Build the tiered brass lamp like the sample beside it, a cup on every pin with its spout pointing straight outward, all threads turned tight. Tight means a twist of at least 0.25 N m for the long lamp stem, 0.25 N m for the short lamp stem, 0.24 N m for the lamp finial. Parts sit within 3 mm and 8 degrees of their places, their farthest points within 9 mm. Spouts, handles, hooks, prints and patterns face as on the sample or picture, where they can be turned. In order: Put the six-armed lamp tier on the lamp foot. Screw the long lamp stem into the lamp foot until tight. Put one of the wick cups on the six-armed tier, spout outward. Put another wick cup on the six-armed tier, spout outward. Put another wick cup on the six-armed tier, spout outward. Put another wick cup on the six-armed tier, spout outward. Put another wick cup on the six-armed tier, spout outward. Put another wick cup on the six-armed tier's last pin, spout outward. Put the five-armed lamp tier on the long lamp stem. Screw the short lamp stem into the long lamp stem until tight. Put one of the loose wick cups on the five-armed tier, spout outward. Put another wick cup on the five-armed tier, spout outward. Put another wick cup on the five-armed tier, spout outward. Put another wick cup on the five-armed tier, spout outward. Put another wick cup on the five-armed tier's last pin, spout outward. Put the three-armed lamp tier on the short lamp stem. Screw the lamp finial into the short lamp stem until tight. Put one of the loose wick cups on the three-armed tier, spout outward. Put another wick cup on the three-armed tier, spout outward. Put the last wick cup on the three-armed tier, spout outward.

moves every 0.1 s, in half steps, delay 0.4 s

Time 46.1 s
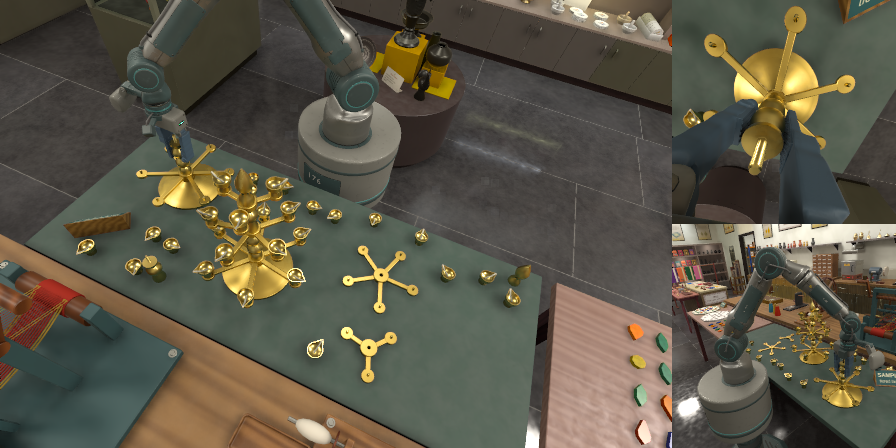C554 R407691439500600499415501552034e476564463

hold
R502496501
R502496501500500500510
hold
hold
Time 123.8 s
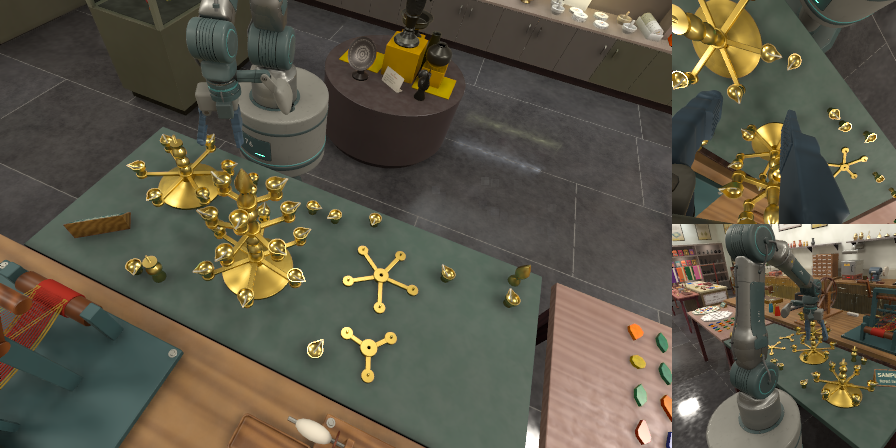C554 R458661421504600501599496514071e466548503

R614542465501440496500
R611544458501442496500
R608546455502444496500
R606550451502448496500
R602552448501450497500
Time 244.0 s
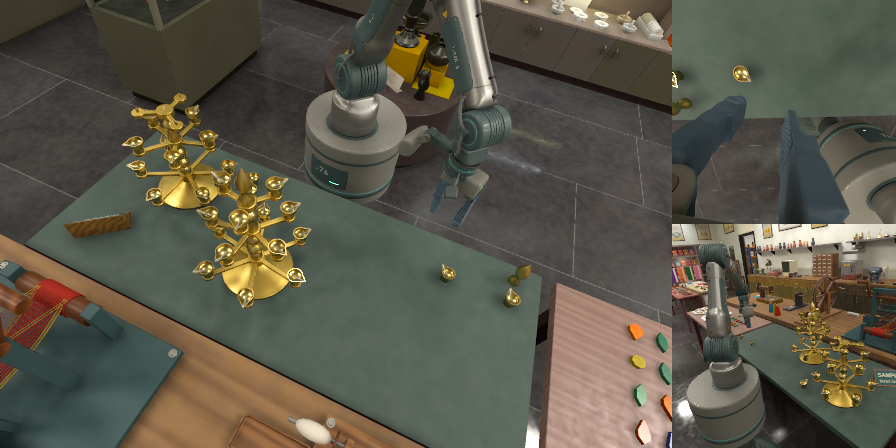C554 R584673385497600502423497564047e552555456

R619532465498482497500
R617536464498484496500
R613540466498486496500
R605544469498488496500
R577544477498490496500
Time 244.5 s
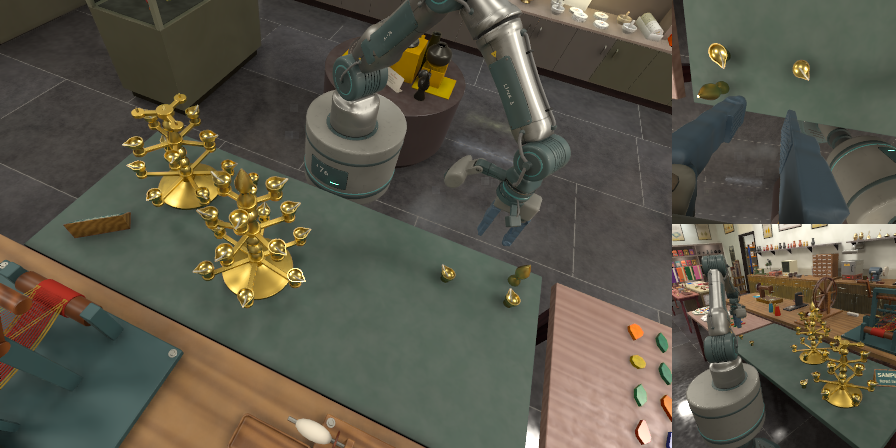C554 R615681376498600501412498548047e569567443

R549540487
R521522494499498498500
hold
hold
hold
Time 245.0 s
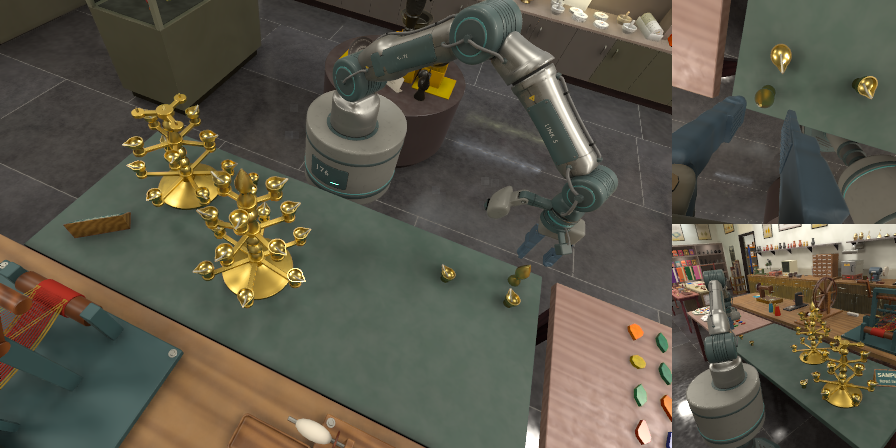C554 R642691368499600501407499537047e586584432

hold
hold
R497500503
hold
hold
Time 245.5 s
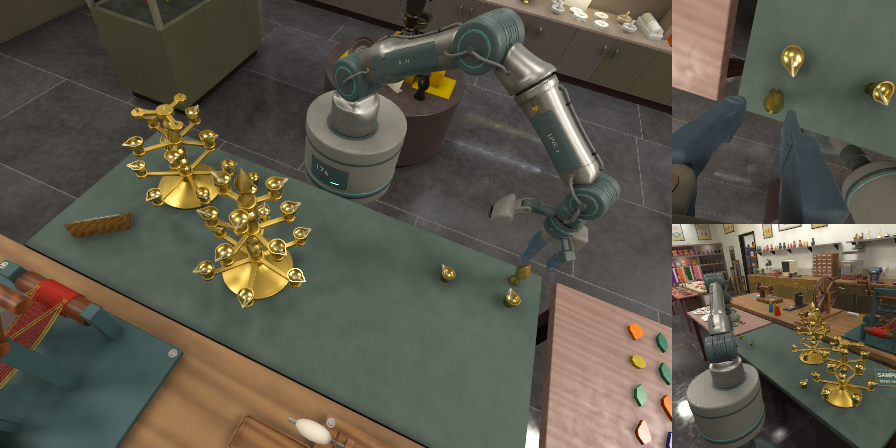C554 R645694367500600501407499536047e588587431

R499496503
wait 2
R500510504
R500526504498500501500
R499546503
R501558502
R501564502
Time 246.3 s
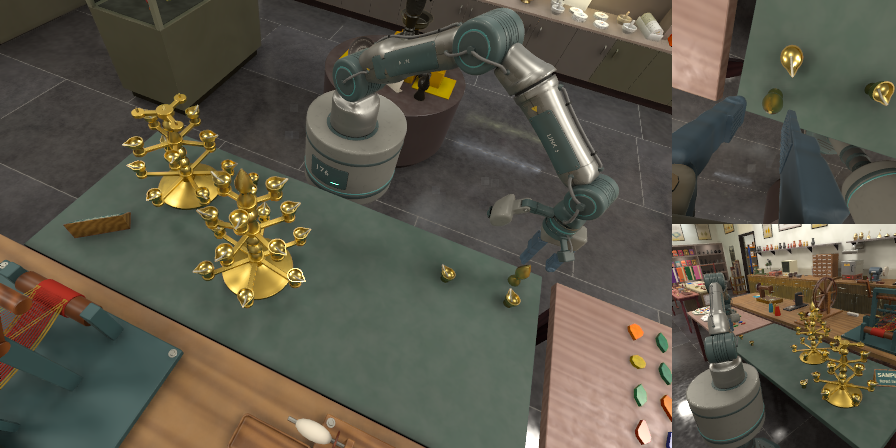C554 R644695367500600501407499536047e588587431

R499562503500500500494
R501542502
R503522501
R503504501
hold
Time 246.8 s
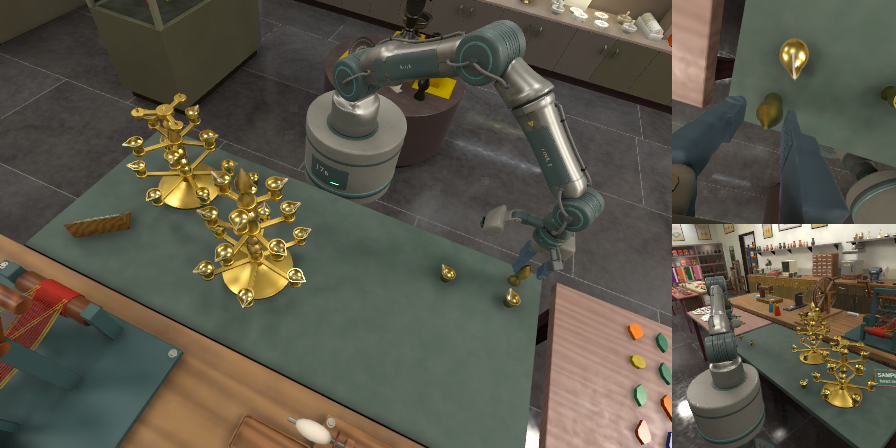C554 R644707367499600500407499536047e591593428

R501496502
R501496502498500501460
hold
hold
hold
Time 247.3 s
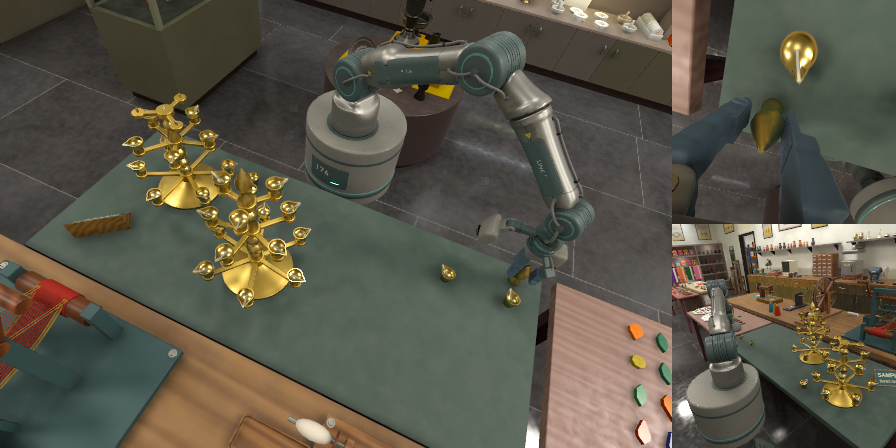C554 R645714367499600501407499536041e592596427

hold
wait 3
R493478505
R484456508
R456434514499502498500
R428424525
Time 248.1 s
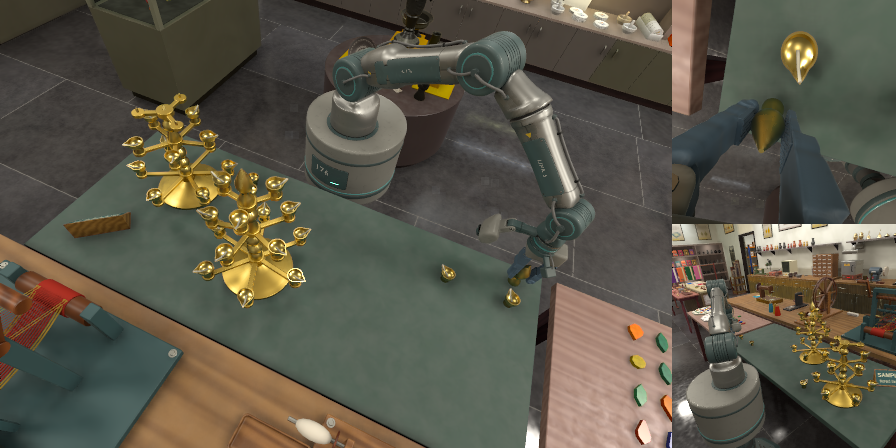C554 R645714367499600500407499536032e592596427

R407420531
R399422533500504500500
R395428534
R392430537501504502500
R390434538501504502500
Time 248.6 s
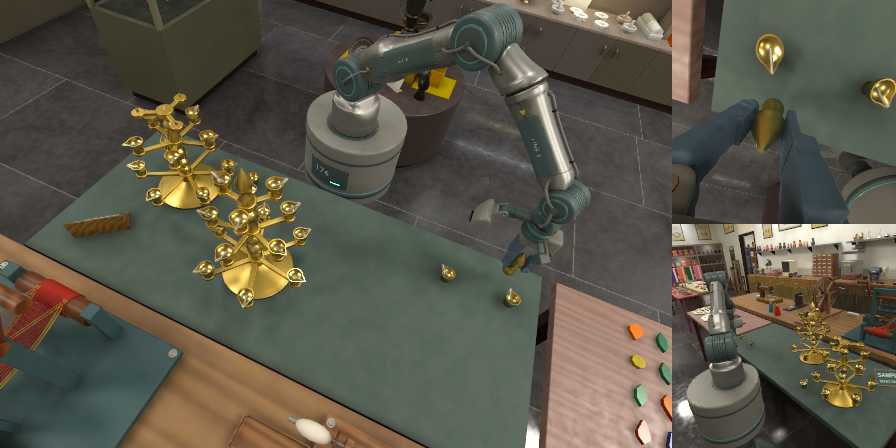C554 R634701370500600500407500536032e585585431

R388434538501506502500
R387438537501506502500
R387440536501506502500
R386444538501508502500
R383444538501510502500
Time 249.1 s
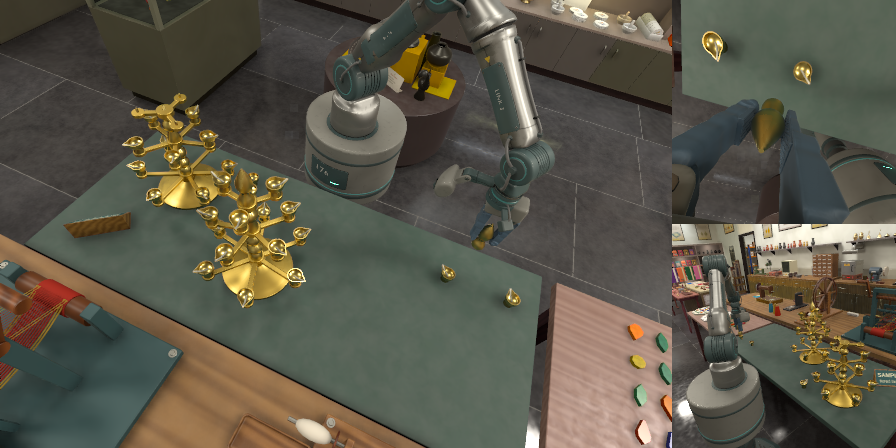C554 R607684379500600499408500540032e567565443

R383448539500510500500
R383450539500512500500
R381454540501514502500
R380454539499516503500
R379458539499518503500
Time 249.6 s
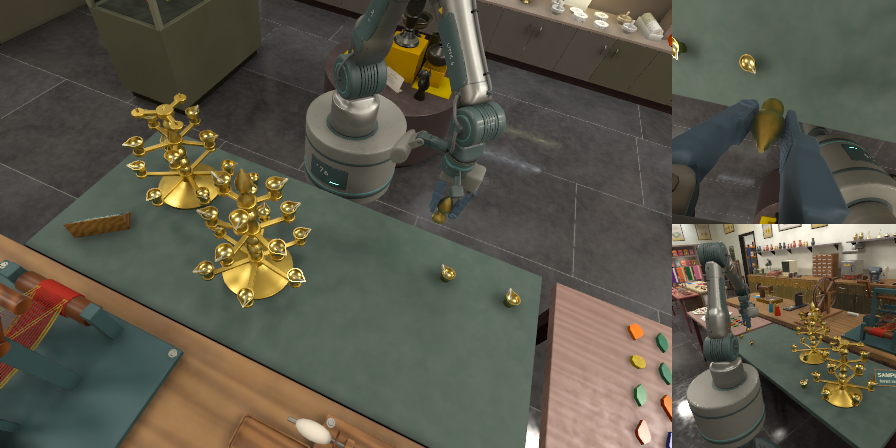C554 R577670388500600500411500546032e549553460

R380458538501520502500
R378462537501522502500
R377464538500522503500
R376464540500524503500
R378464539500526503500
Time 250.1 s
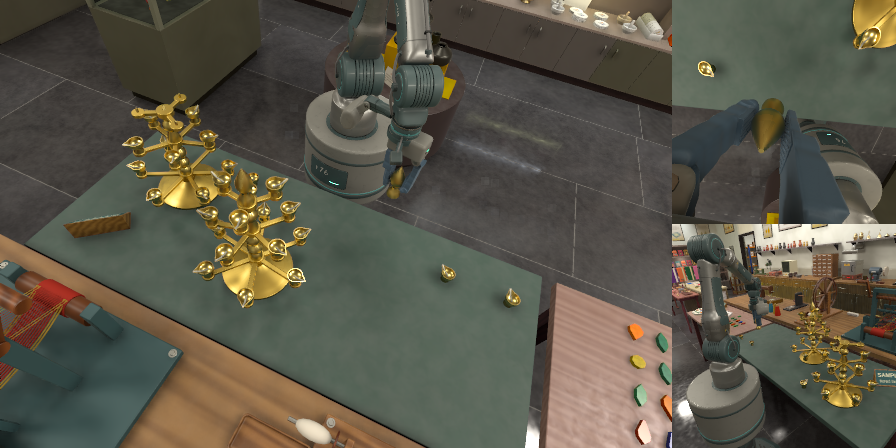C554 R547660398500600500419500558032e536548478

R377468539501528501500
R376470539501530501500
R375470540500530503500
R375470540500528503500
R375470540501528503500
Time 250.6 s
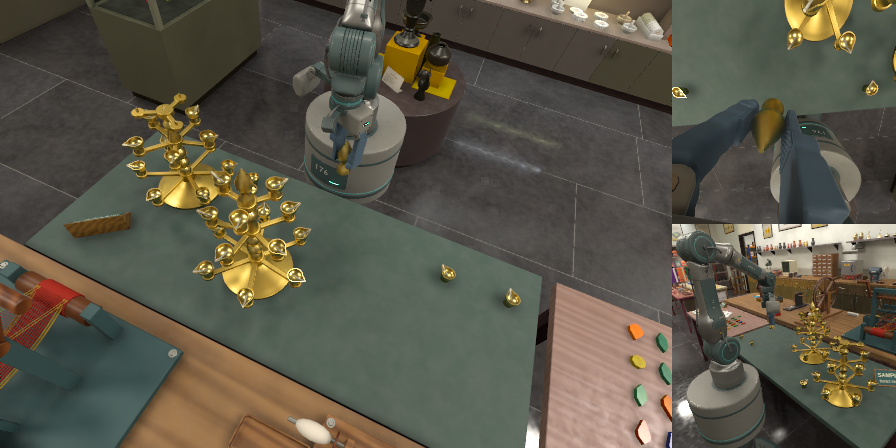C554 R516652408500600500433501574032e534547491

R375472538501526503500
R376474538501526503500
R375474541501524503500
R375474541501522503500
R375474539501520503500
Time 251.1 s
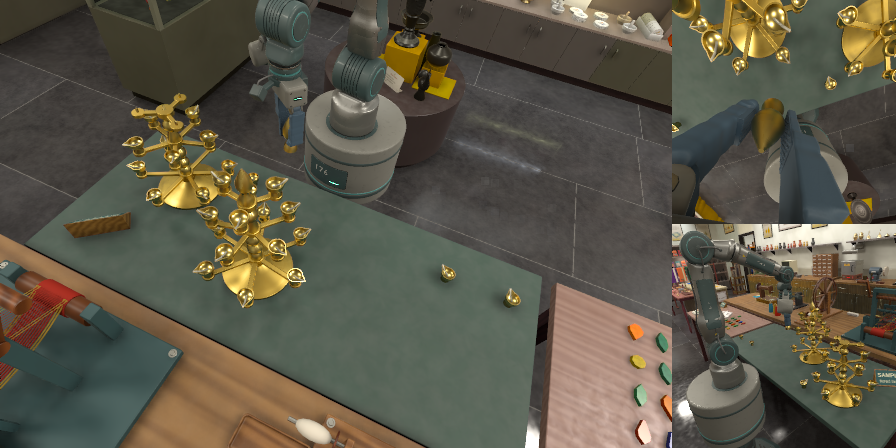C554 R484645418500600500454501589032e534547492

R374474539501520503500
R373474538501518503500
R375476541501516502500
R375480540500516502500
R378484538500514502500
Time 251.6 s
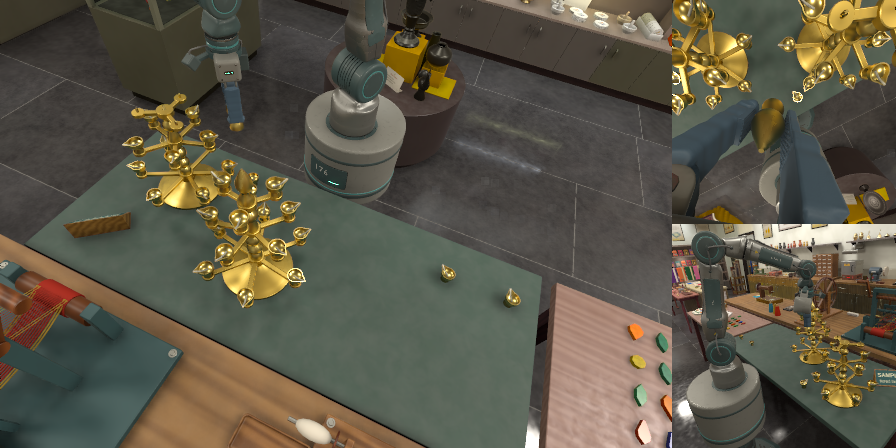C554 R452640427500600500473500596032e525547485

R384488536500512502500
R411498529502510502500
R441506520
R471504509
hold
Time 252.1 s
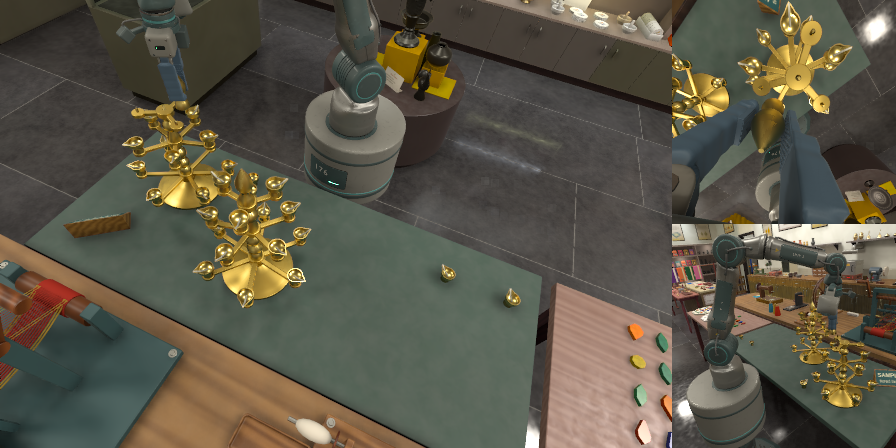C554 R420636437500600500486500599032e507552478

R500494500498502502500
hold
hold
hold
hold
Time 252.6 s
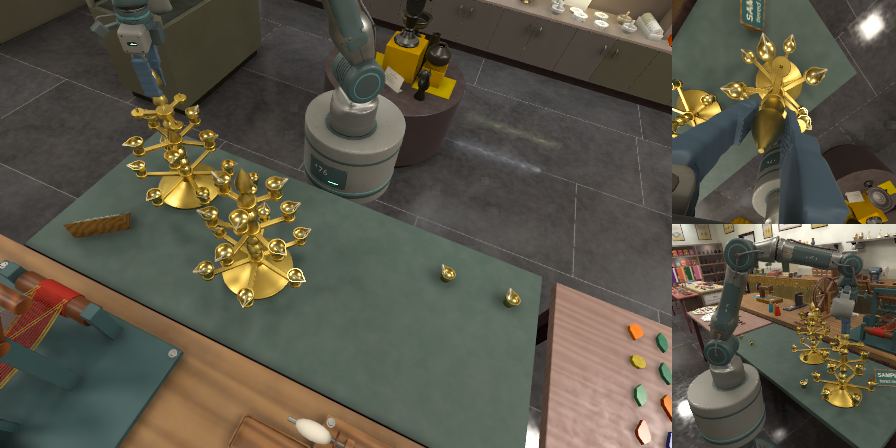C554 R409637441499600501490499599032e496555476

R506494501
R508494499
hold
hold
hold
R504498502500500498500
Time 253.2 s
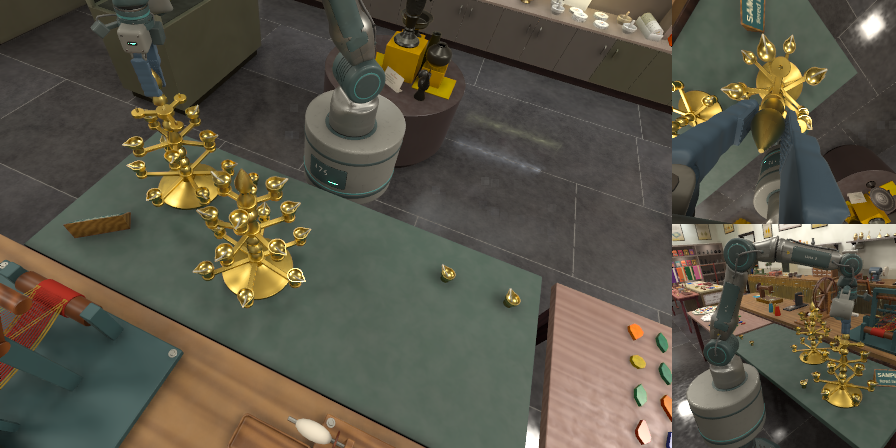C554 R409637441499600500491500600032e497555477

R506502503
R504506500498500498500
R504506500
R504506500
R504506502
R504506500
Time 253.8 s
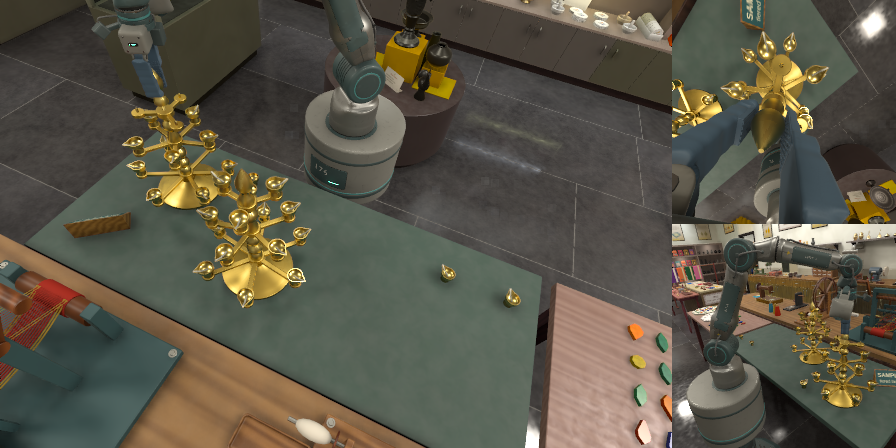C554 R410638441500600501491499600032e496555476

R504506500
hold
hold
hold
R508494501500528500500
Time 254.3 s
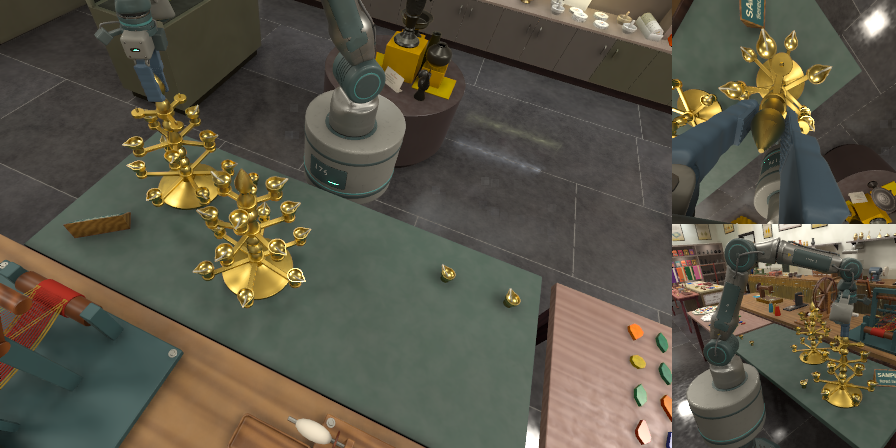C554 R410641441501600500491500600032e496556476

R512496499500562500500
R516496497500592498500
R519496494500610498500
R518498491501618498500
R516498487501620497500
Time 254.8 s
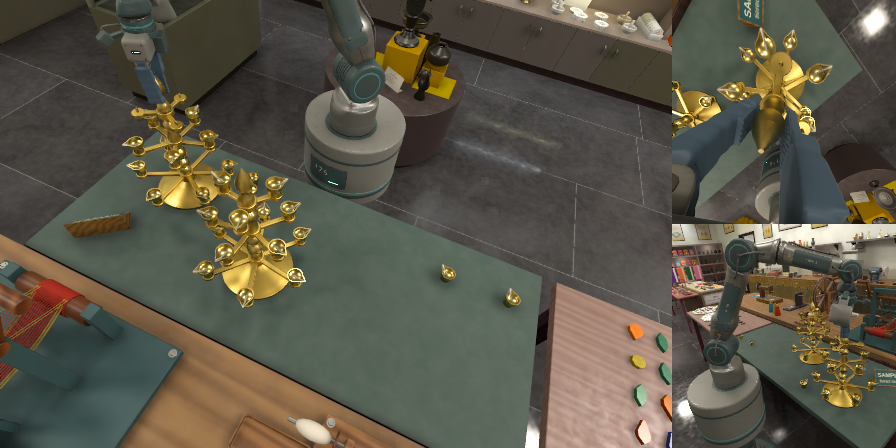C554 R410642441501600500497500600032e496556476

R514498485500620497500
R510498483500620497500
R506498483502620496500
R504498482501622496500
R500498484500622496500
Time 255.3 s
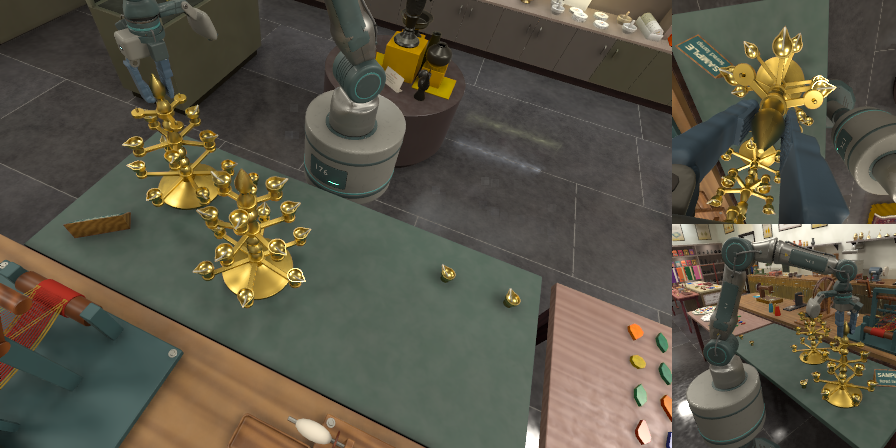C554 R414642439500600500581500559032e499555476

R496498484499620496500
R492498488498620496500
R490498490498622497500
R488498493497622497500
R487498496496620498500
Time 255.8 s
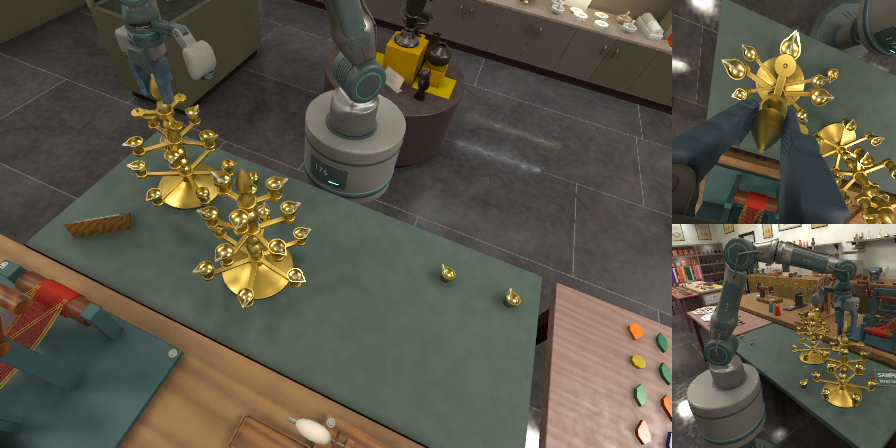C554 R414642434500600501589501455032e498555475

R487498501498620500500
R488500504498620500500
R487500509498622500500
R490500511500622500500
R493500515500622500500
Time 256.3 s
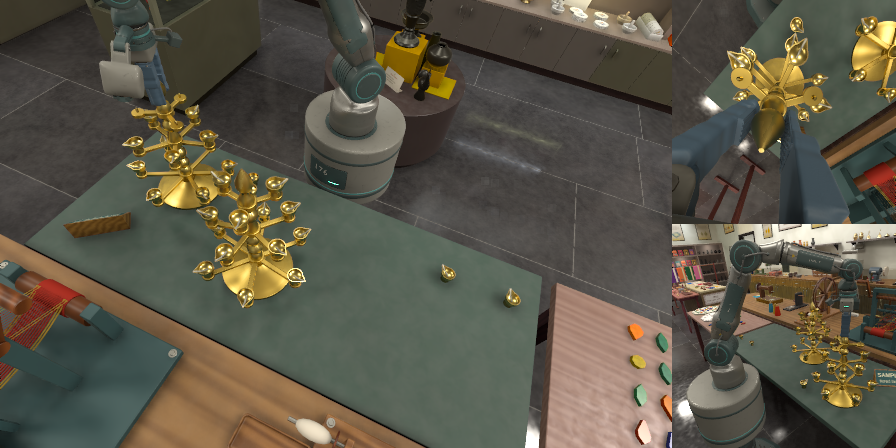C554 R410642432501600501502501400032e494557472

R497500516500620500500
R501500519501620498500
R505500518501620498500
R509500519502622498500
R511500517502618498500
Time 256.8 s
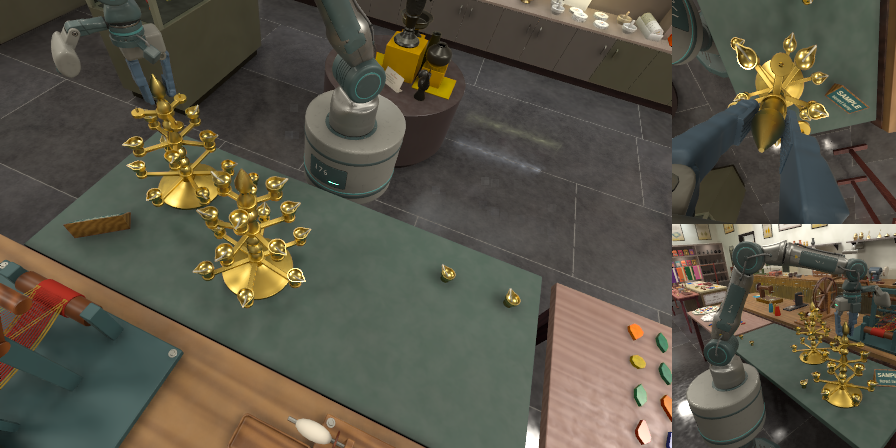C554 R406642434501600500412501453032e491558473

R513500512501602497500
R513498508502578496500
R510498505502544496500
R506498502500516497500
hold
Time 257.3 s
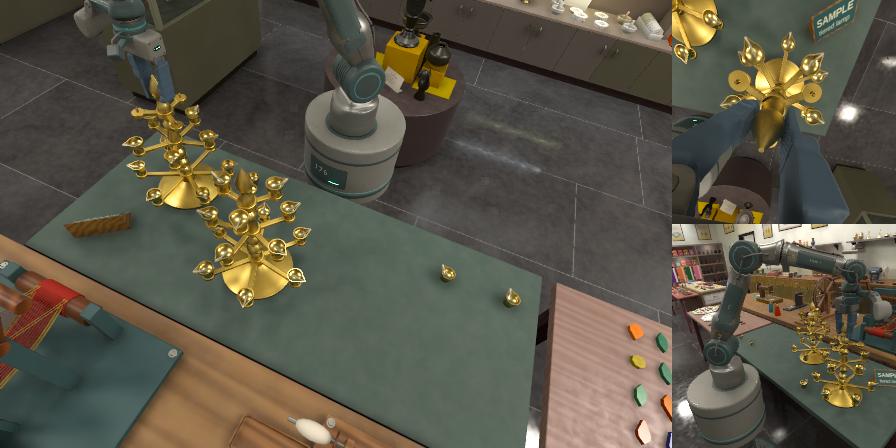C554 R407642439500600499417500556032e493557475

hold
R504502501501500498510
hold
hold
hold
R501496498499484502500
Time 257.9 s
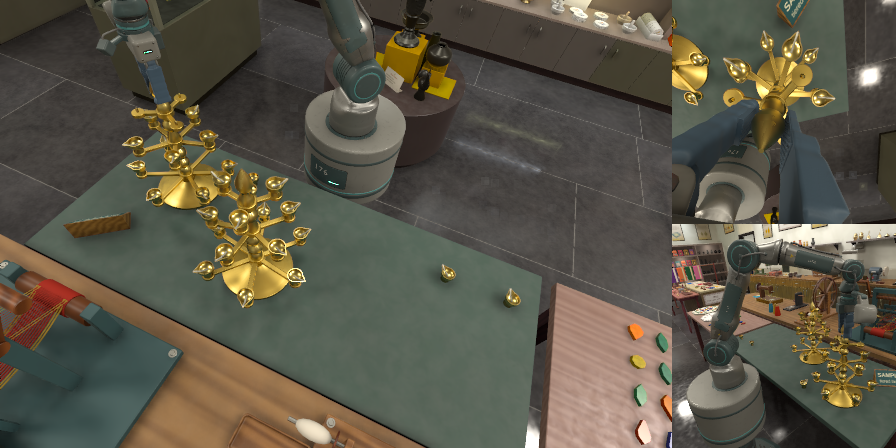C554 R408642440500600500443500582032e494557475

R497494498499456502500
R493494492499424502500
R491494486500396500500
R495496484500382500500
R499498480498378501500
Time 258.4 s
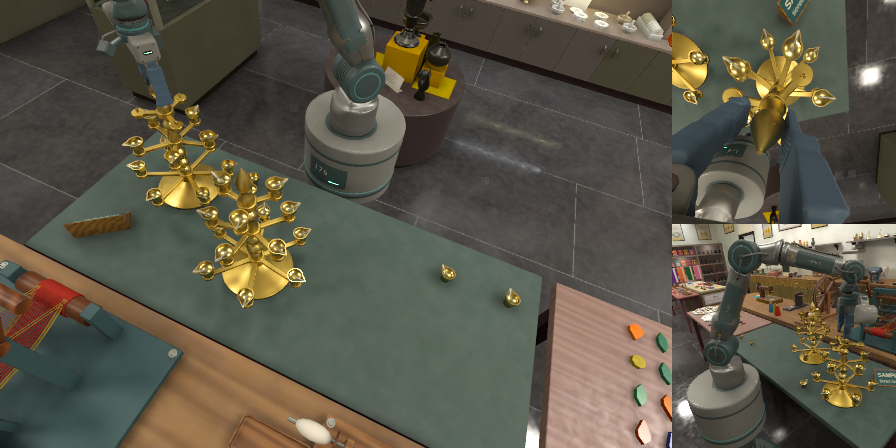C554 R408643440501600501440500580043e493557475

R505498480498376500500
R508496482498376500500
R511496484498378502500
R516498485497378501500
R521498488497378500500
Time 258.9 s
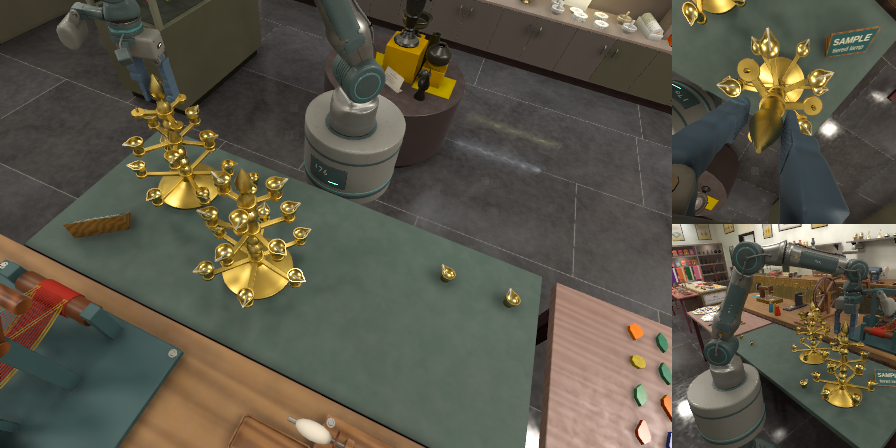C554 R406642436501600501400501503043e491558473

R522496492497376500500
R523496497498376501500
R523496502498378501500
R524498505500378500500
R521496510500378500500
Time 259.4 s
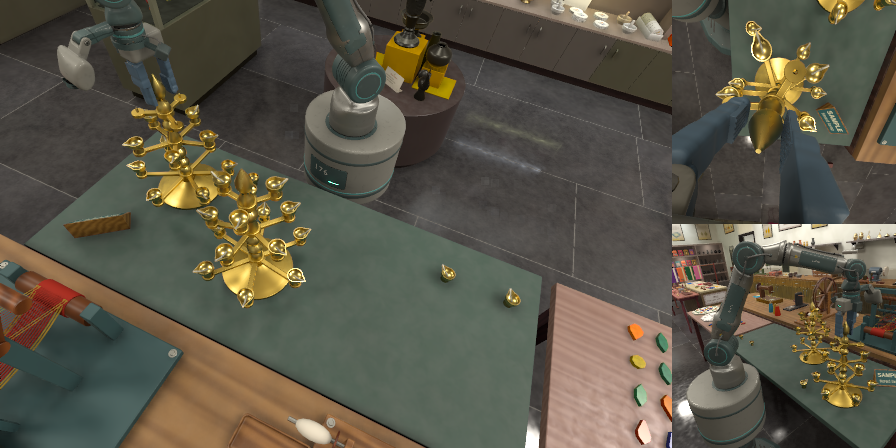C554 R408642432501600501453501412043e492558472

R519498512500376500500
R517498517498378499500
R513498521499378498500
R507496521498378501500
R502496522501376502500
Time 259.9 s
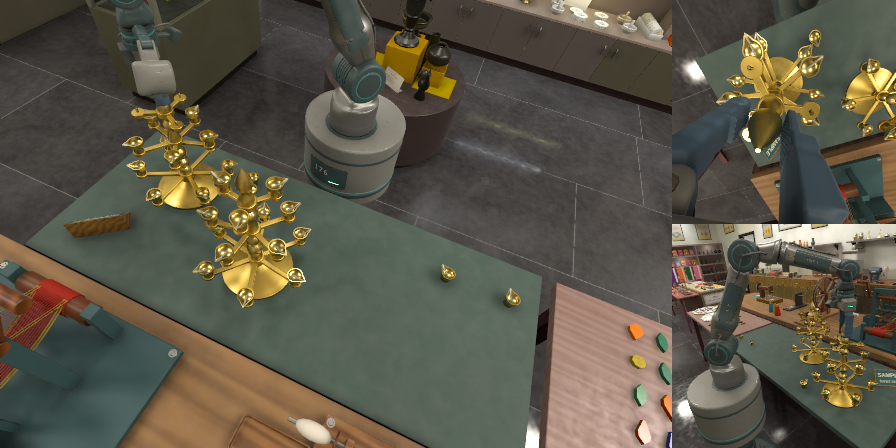C554 R413642432501600500558500419043e497556473

R499498520500376502500
R495498519500378500500
R489498517500378500500
R485498514499376502500
R485498511499376501500
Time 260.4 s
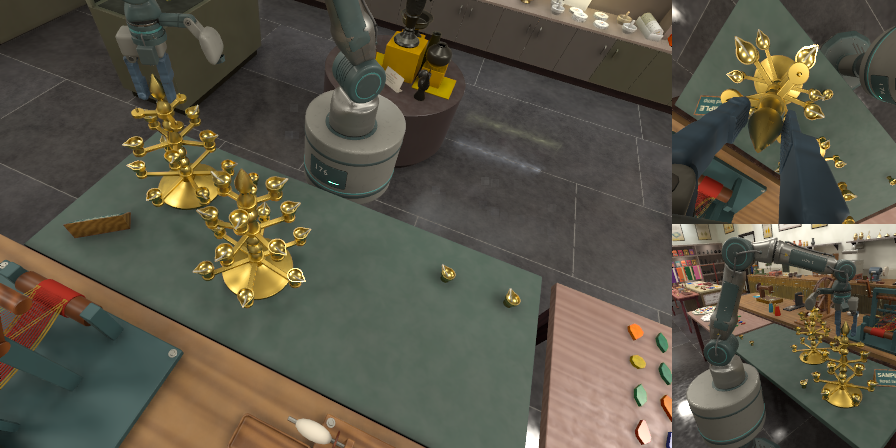C554 R415642437501600500599499516043e499554476

R487496505501388502500
R487496500501408502500
R494498497500438502460
R498498498500470502460
R502496498500492502460
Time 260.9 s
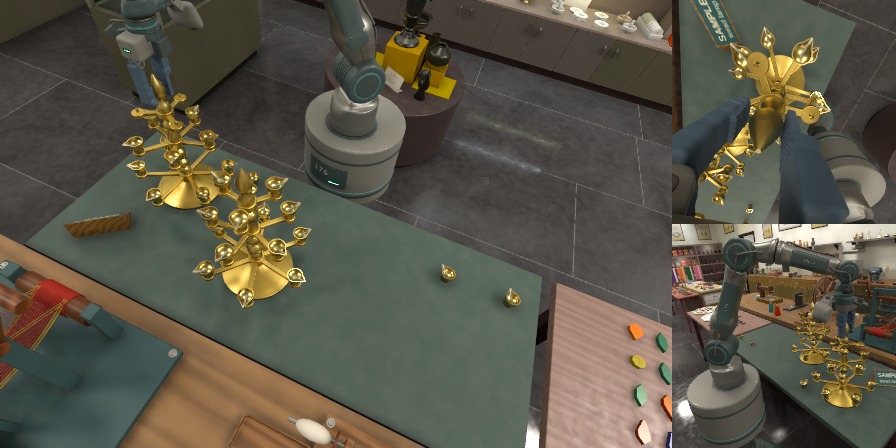C554 R412642441502600500529500596043e497555477

hold
R504496499500500500490
R504496501500500500490
R504496501500500500490
hold
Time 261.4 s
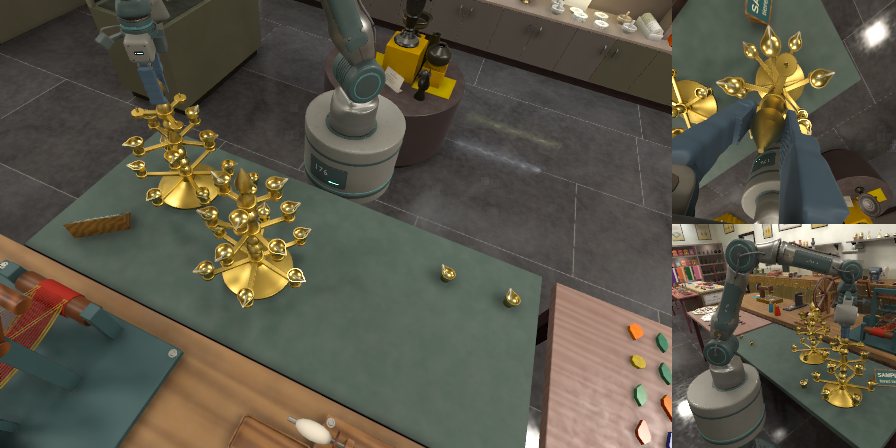C554 R410642441501600501481500598033e495556476

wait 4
R508496500500530500500
R512496500500564500500
R518496498500594500500
R520496496500610500500
R519496492500620500500
R519496489502622499500
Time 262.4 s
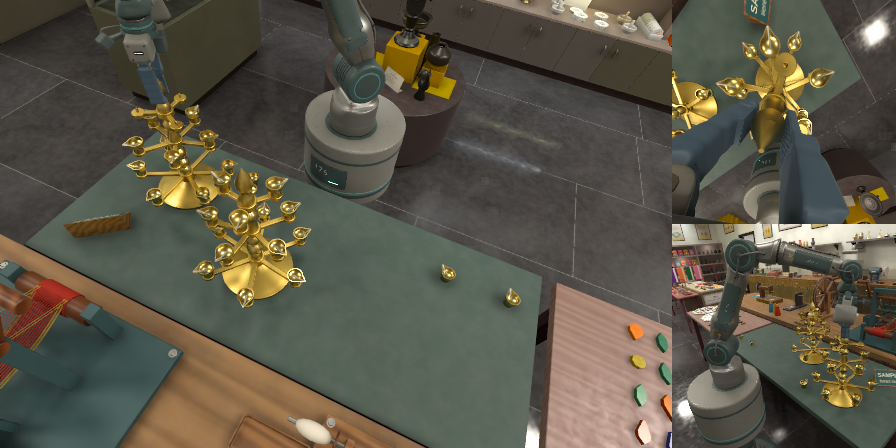C554 R410642441501600501488499599032e496556476

R515496487502622499500
R513496485501622498500
R509496484501624498500
R505496483501624498500
R501496484500622498500
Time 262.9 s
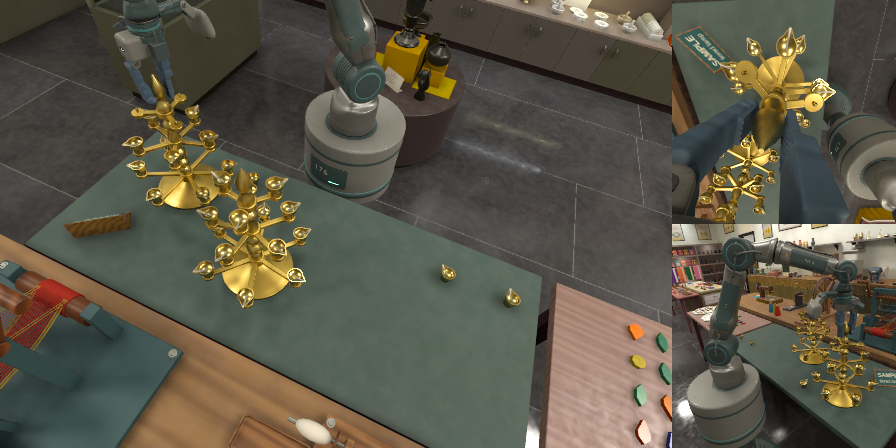C554 R414642439500600500576500565032e499555476

R498496486499622496500
R495496487499624498500
R491498491499624498500
R490498493499624499500
R488498498499624497500
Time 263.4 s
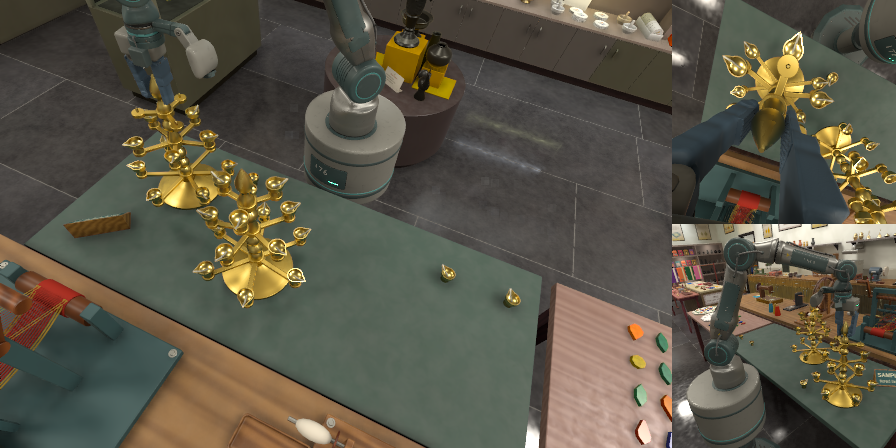C554 R414642435500600501592501461032e498555475

R489498501499624498500
R490498505500624500500
R489498510500624500500
R492498512500624500500
R496498515502624499500
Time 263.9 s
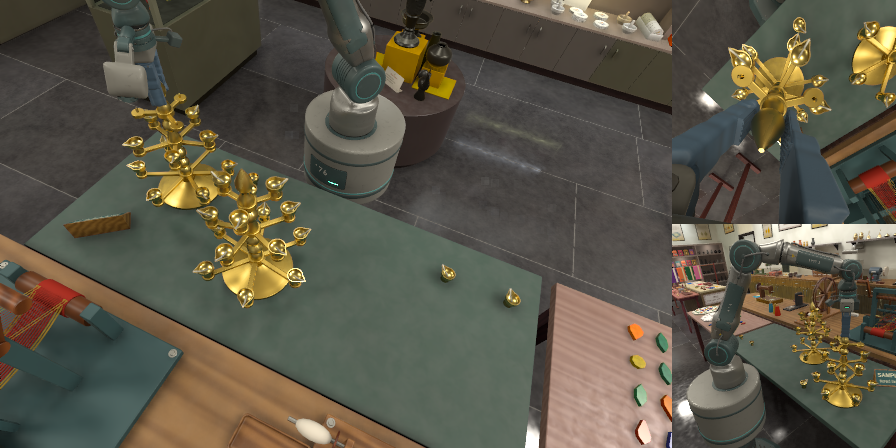C554 R410642432501600501506501400032e494557473

R498498517501622499500
R503498518503622499500
R507498519503624499500
R510498519502624498500
R512498516502620498500
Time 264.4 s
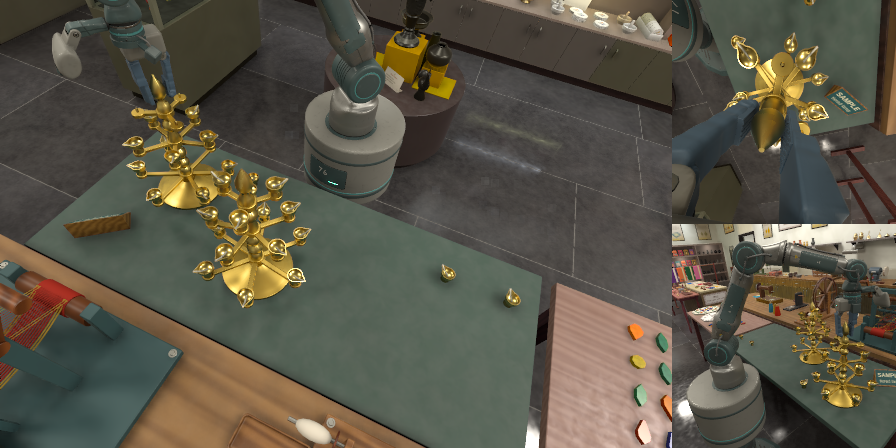C554 R406643434501600500413501450032e492558473

R513498512501604497500
R513498508502580496500
R510498505502546496500
hold
hold
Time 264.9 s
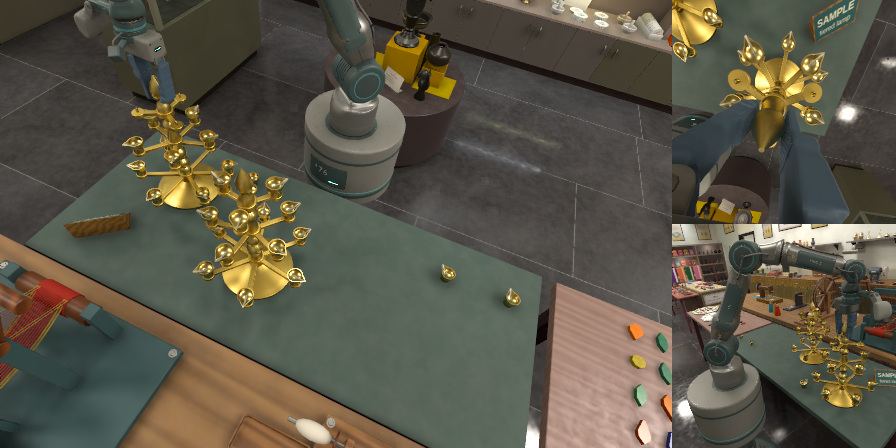C554 R407643439500600500417500555032e493557475

hold
R504498501498500499510
hold
hold
hold
hold
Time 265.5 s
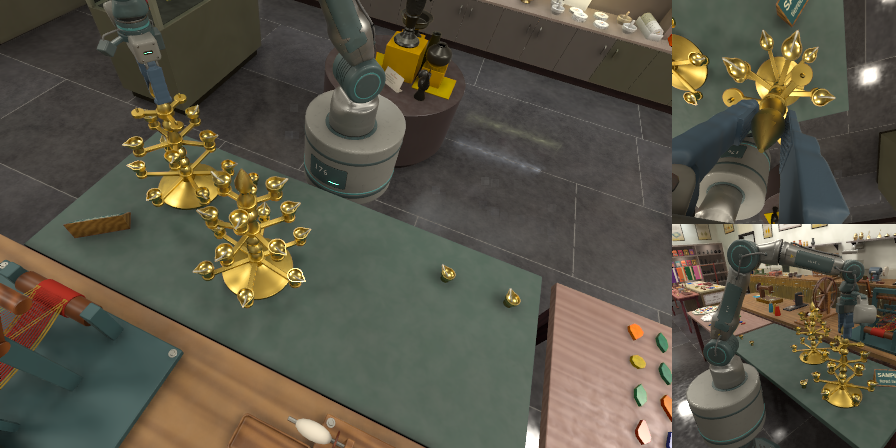C554 R408643440500600501443500582032e494557475

hold
R501498498500482500500
R497496498500454500500
R493496492500422500500
R492498488499398501500
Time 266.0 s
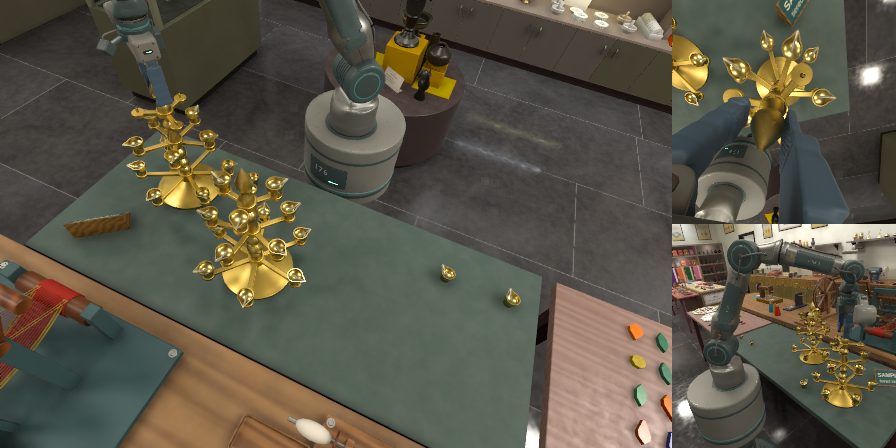C554 R408643440501600500444501583043e494557475

R495500484498382501500
R497496481498378501500
R503496481499376502500
R510498482498376502500
R514498482498378502500
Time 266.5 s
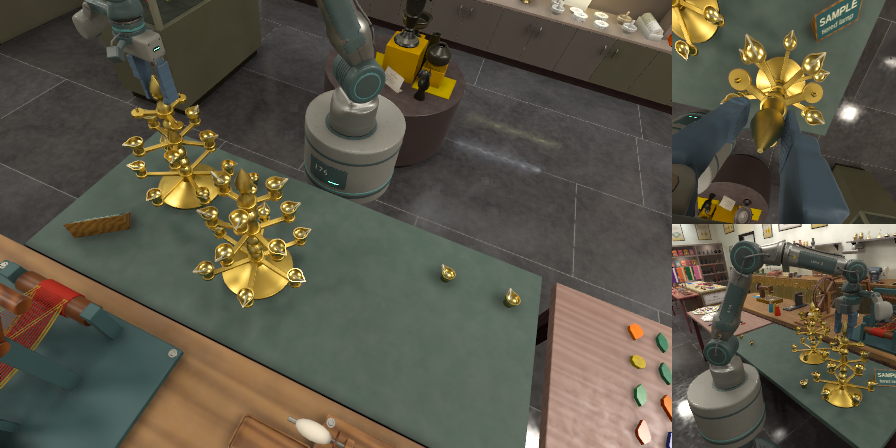C554 R406643438501600500407501536043e492558474

R516496485498378499500
R518496489498378499500
R522496492498376501500
R525496496498376501500
R525496502498378501500
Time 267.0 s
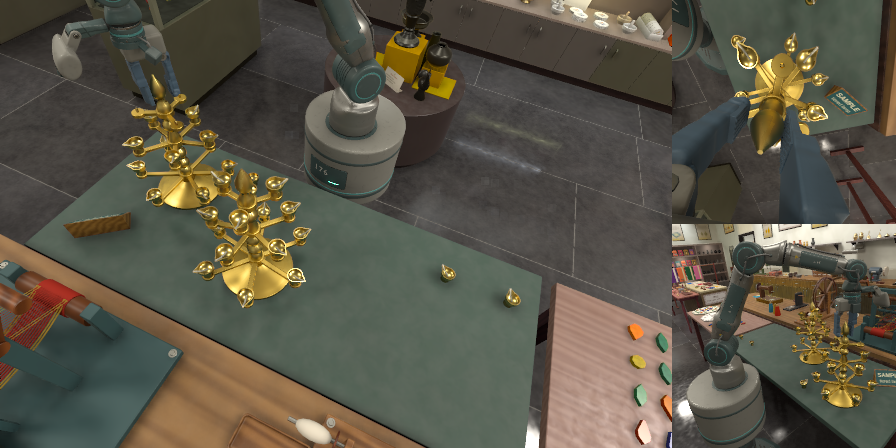C554 R407643433501600501427501432043e491558472

R522498505498378500500
R521498510498378500500
R520498515500378500500
R514498518500378500500
R512496519500376500500
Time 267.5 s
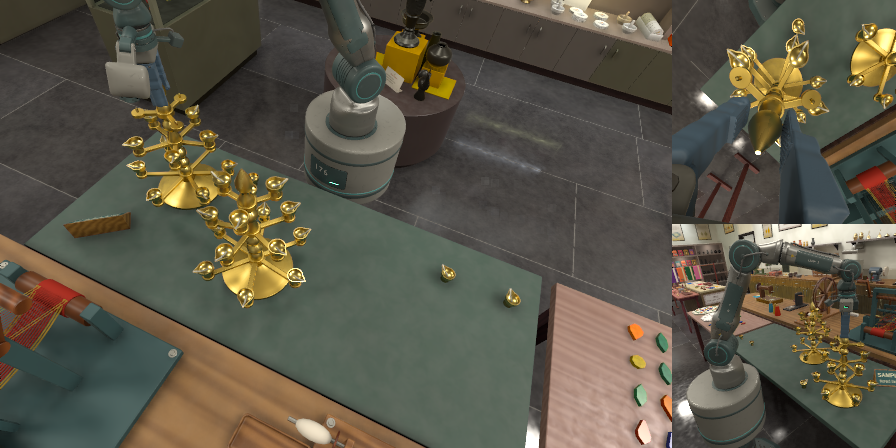C554 R412643432500600500529500404043e495557473

R507496521500376500500
R504498522500376500500
R499498520500378500500
R493498519500378500500
R489496517499378502500
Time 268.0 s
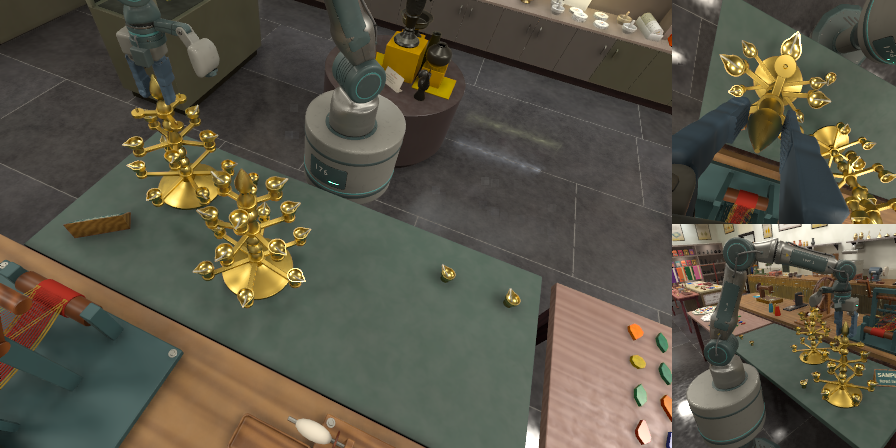C554 R416642436501600500599499483043e499555475

R487498515499376502500
R485498511499376501500
R486498503501388502500
R487496498501408502500
R494496497500436502460
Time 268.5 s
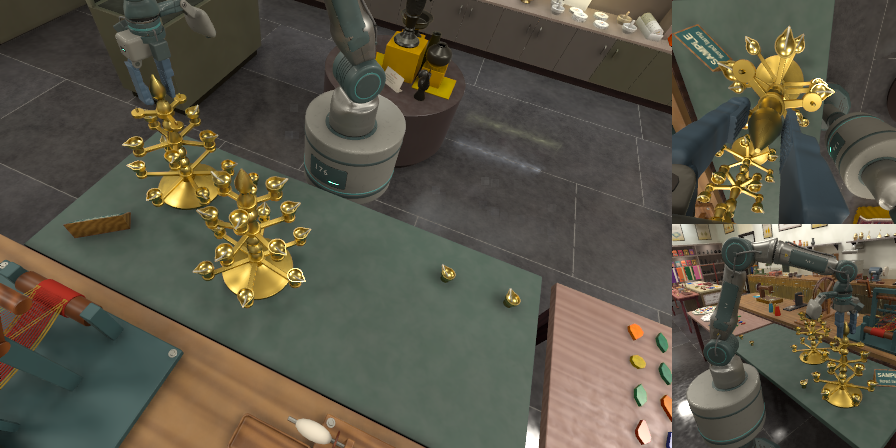C554 R413642440501600500559500581043e498555477

R500498500500470500460
R502498500500494500460
R502498500500502500467
hold
R502498500500500502500
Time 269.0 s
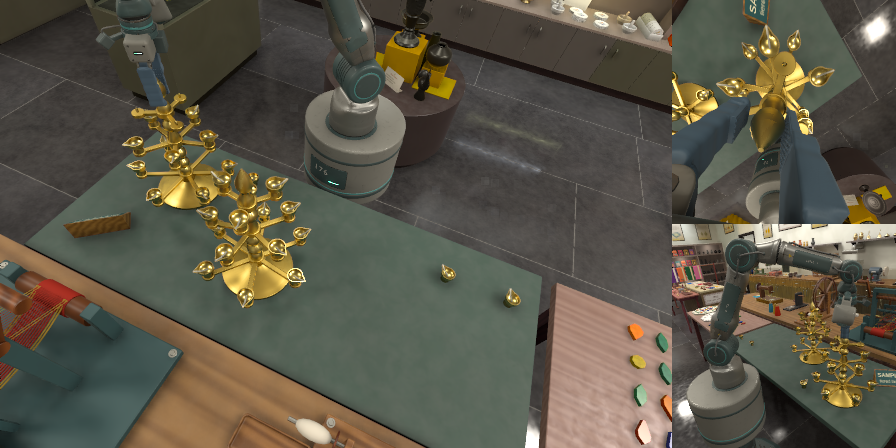C554 R410643441501600500481500598041e495556476

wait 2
R508498502500530500500
R512498500500562500500
R516498498500594500500
R520498496502612500500
R519498492502622500500
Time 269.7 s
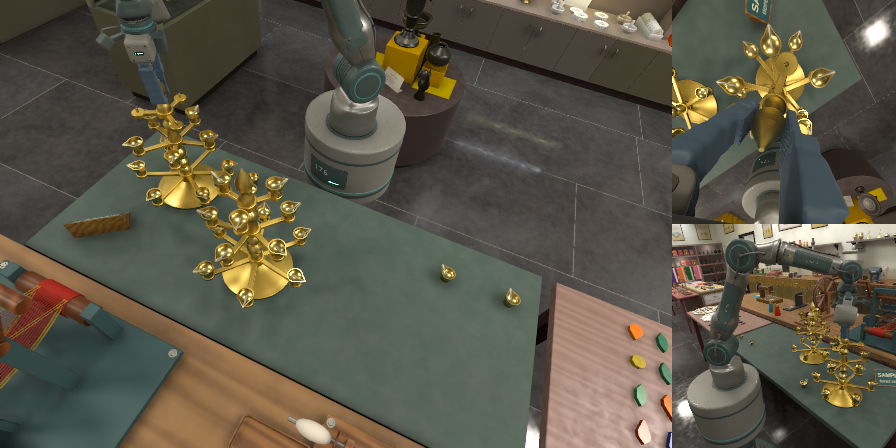C554 R410643441501600501483500598032e495556476

R518498490502622499500
R516498488502622499500
R512498486501622498500
R509498487502624496500
R506498485501624496500
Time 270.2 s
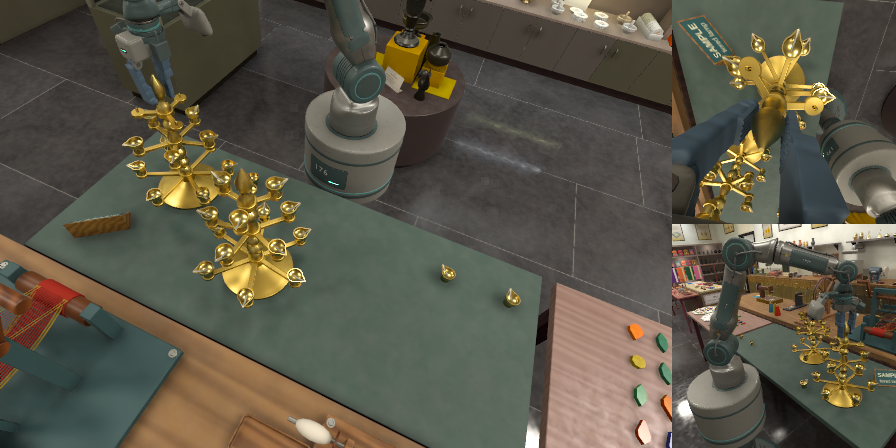C554 R414643439500600500568500573032e498555476

R503498486500624496500
R500498488499624496500
R495498489498624496500
R494498492499624496500
R493498496500624497500
